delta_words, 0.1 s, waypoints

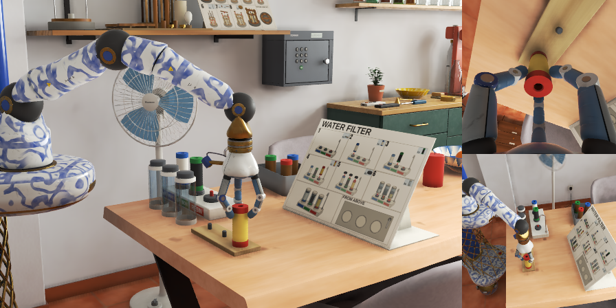R 21 419 1349, 0 100 0, 82 0 58, 38, tips 0 -28 146, 23 13 147, -24 13 147. Base. Camera 519, 0 20 98, 100 0 0

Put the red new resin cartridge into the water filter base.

R left 1 up 17 away 2 tipaway 0 close 19t500518493i478487488m522488489 B500500500
